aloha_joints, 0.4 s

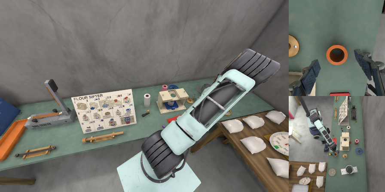R joints 89 50 16 84 -17 48 23, 148 -559 82, 0 0 -100, -100 -1 0, 81. Torso joints 371. Base. Camera -12 93 727, 58 -36 -73, -52 -85 0
[1.550, 0.873, 0.283, 1.472, -0.292, 0.844, 0.398, 0.59, 0.371, 0.000, 0.000, 0.000]

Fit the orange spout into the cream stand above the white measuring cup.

[1.545, 0.888, 0.276, 1.477, -0.297, 0.817, 0.403, 0.59, 0.371, 0.000, 0.000, 0.000]
